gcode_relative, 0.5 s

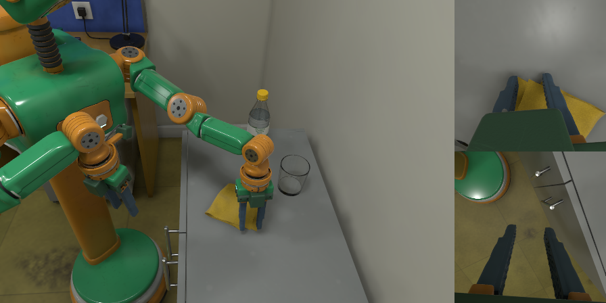R 328 -57 142, 3 14 -99, 97 24 6, 36. L 518 158 31, 11 -10 -99, -66 -75 0, 31. Camera 761 -264 738, -45 57 -69, 76 65 5

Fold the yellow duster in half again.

T2 G91 G1 X0.4 Y-1.3 Z-3.6 A-4.1 B-3.5 C0.7 S31.2
